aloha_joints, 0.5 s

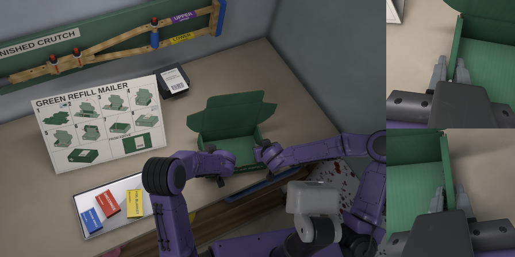R joints 131 28 40 125 -100 -65 115, 511 -145 831, 62 -11 -78, 4 -99 16, 20. L joints 140 9 38 119 -87 -55 121, 509 89 848, 60 12 -79, 4 -99 -12, 17. Torso joints 625. Base. Camera -110 333 2110, 50 -16 -85, -19 -98 7
[2.446, 0.153, 0.667, 2.084, -1.522, -0.961, 2.118, 0.18, 2.295, 0.489, 0.693, 2.176, -1.750, -1.137, 2.016, 0.21, 0.625, 0.000, 0.000, 0.000]

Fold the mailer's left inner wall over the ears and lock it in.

[2.377, 0.061, 0.631, 2.045, -1.583, -0.980, 2.215, 0.18, 2.282, 0.482, 0.686, 2.176, -1.785, -1.140, 2.031, 0.19, 0.622, 0.000, 0.000, -0.001]
